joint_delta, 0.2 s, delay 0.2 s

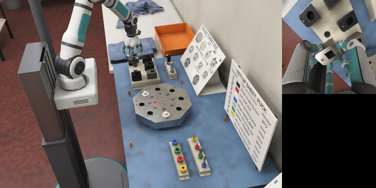R joints -49 30 108 1 42 138, 397 388 184, 0 0 -100, 1 -100 0, 42, tips 0 -33 146, 37 -12 146, 15 23 145, -15 23 145, -36 -12 146. Torso joints 818. Base. Camera 278 -1207 1192, 7 77 -64, 99 -14 -6

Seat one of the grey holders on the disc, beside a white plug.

R586381642497479417485t500521490i472508487m494476488r507476487l527509488 B500500500
